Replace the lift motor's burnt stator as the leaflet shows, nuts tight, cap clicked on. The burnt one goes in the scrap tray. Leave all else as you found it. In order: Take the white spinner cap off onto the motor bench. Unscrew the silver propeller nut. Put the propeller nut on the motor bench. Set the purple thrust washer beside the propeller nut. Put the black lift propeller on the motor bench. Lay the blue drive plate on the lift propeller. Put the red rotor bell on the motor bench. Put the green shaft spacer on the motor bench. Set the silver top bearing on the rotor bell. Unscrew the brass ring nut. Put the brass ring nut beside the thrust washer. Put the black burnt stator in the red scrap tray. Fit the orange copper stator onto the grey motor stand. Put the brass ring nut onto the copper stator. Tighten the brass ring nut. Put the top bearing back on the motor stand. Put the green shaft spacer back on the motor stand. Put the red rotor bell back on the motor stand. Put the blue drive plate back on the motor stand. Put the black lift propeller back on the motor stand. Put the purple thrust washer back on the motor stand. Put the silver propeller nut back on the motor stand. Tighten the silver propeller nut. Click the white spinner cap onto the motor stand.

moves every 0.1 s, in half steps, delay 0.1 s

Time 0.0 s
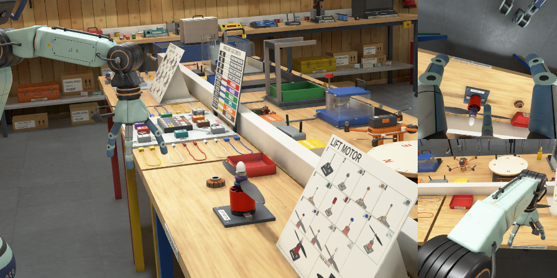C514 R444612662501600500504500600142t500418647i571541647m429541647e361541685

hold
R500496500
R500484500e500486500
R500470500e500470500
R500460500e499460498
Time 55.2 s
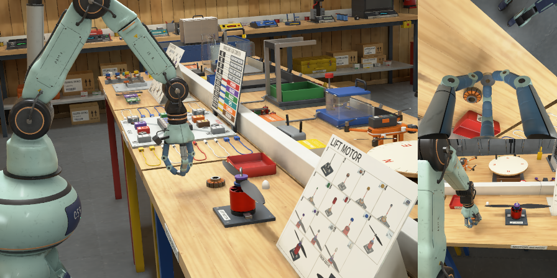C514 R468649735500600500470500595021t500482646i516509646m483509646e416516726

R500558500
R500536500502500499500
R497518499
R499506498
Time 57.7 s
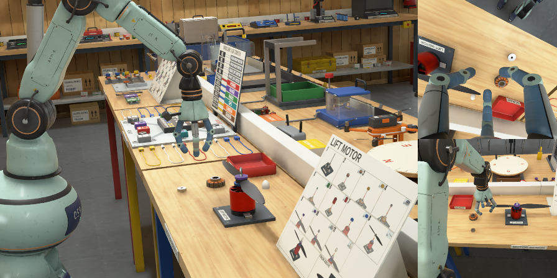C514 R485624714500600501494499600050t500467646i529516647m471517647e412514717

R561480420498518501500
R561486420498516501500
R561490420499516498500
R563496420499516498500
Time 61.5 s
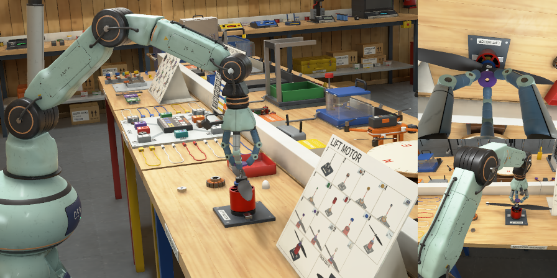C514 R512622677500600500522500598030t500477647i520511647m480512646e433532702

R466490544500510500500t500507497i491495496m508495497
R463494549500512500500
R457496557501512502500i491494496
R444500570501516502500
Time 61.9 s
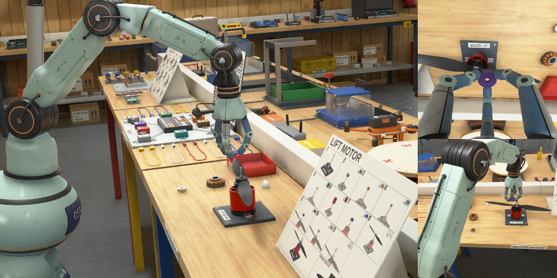C514 R505619687501600500529500596030t500478646i520512647m480512646e425524708

R439506580500518500500
R434508585500518500500
R434512583501518502500
R436518583501518502500
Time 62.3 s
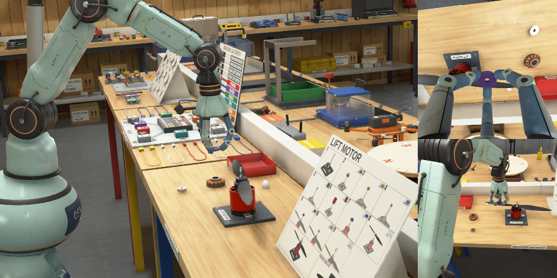C514 R493620703501600499540500592030t500477646i520511647m480511646e417517713

R439526580501518502500
R439534580503518501500
R441546575502518499500
R446558569500520500500
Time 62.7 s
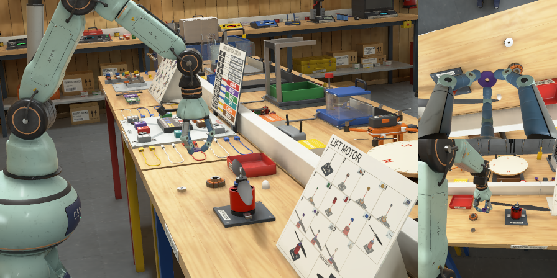C514 R478627723500600500554500584030t500477646i520511647m480511646e409512721

R455572558501520502500
R464588547503524501500
R477588528502520499500
R489584512
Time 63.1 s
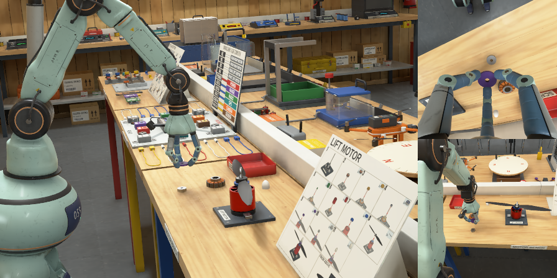C514 R470642734500600500566500575030t500477646i520511647m480511646e413514725

R497570503
R500550500
R500530500500500500500
hold
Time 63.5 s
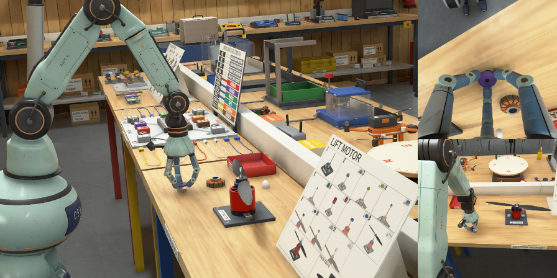C514 R468658736500600500569500573029t500477646i519511647m480512646e424522727

hold
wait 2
Rt500503499i496497499m504497499
R500498500t500499500i499500500m501500500
Rt500498500i502501500m498501500
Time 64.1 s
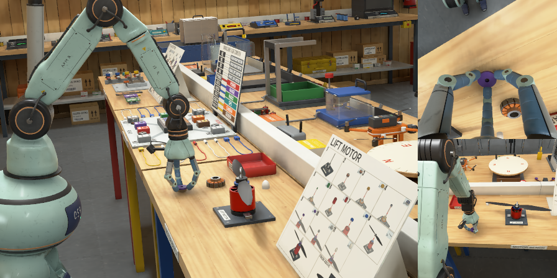C514 R468659736500600500569500573030t500477646i520511647m480512647e424522727

R500494500t500496500i504502500m496502500
R500474500t500490500i510506500m491505500
R501450497500502500500t500486500i514508500m487507500
R508426491500512500500i511506500m490506500
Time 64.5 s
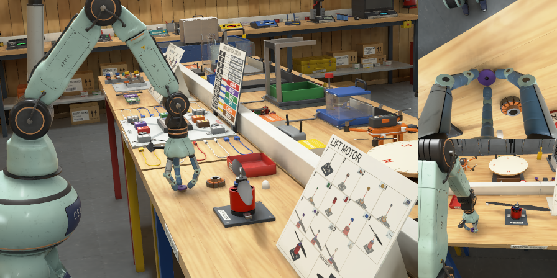C514 R468655736500600500569500573043t500470647i525515647m475515647e420519726

R515410481500522500500t500494500
R525410467500524500500
R538420455500524500500
R547434443501524502500
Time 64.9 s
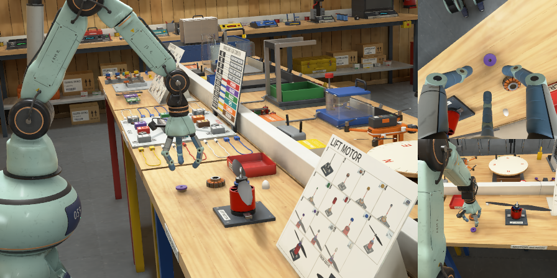C514 R472636730501600500579499561062t500461647i534519647m467520647e410512722

R555446433499524503500
R559460427498522501500
R562468424500524500500
R564476422500524500500
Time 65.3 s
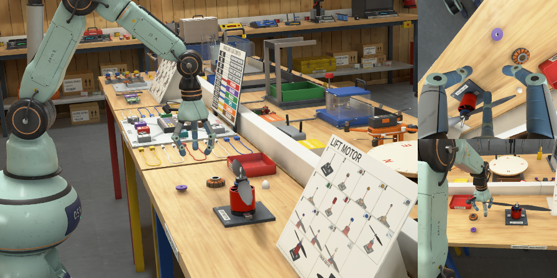C514 R484625715500600500589500546062t500461647i534520647m466520647e413514717

R566482421497524499500
R564488422497522499500
R564492422500522500500
R564496422500524500500
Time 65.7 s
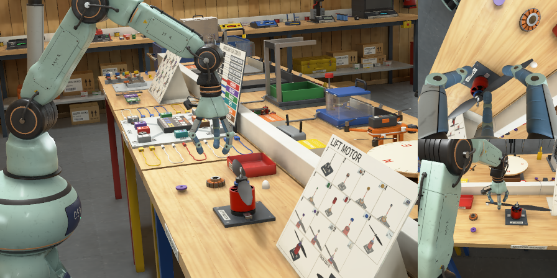C514 R498621697500600501596500530062t500461647i534520647m466520647e423522710

R564500422497524499500
R560514425497522499500
R553530435499520498500
R534552460499514498500
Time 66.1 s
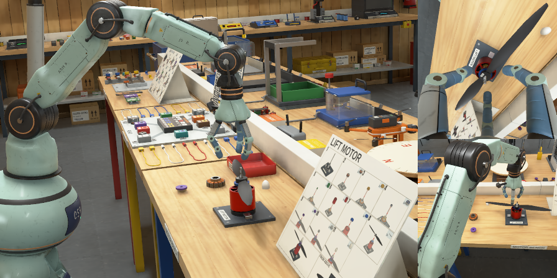C514 R512622680499600500599501513062t500461647i534520647m466520647e434534702

R511564488
R498554501
R499540503
R498520501
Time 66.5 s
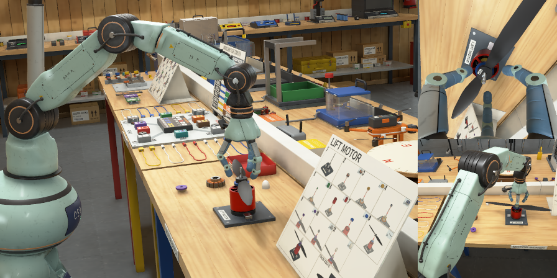C514 R514634677500600500600500508062t500461647i534520647m466520647e438539700

hold
hold
R500500500
Rt500505500i495497500m505497500
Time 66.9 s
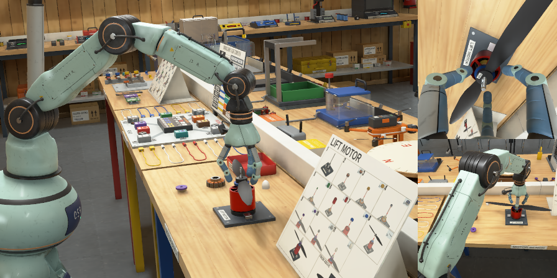C514 R514636677500600500600500509062t500461647i534520647m466520647e438539700

hold
Rt500505500i495497500
Rt500505500i495497500m505497500
Rt500505500i495497500m505497500
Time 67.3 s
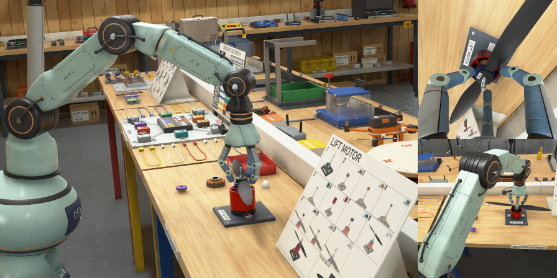C514 R514636677500600500600500509050t500467647i529516647m471517647e438539700

Rt500505500i495497500
Rt500505500i494497500m505497500
Rt500505500i494497500m505497500
Rt500500499i494497500m505497500
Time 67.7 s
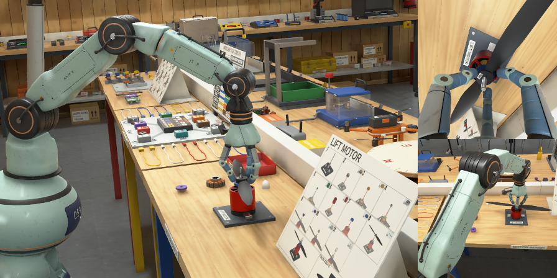C514 R514636677500600500600500509038t500472647i523513647m477514647e438539700

Rt500499500i494497500m505497500
Ri494497500m505497500
Ri494497500m505497500
Ri494497500m505497500
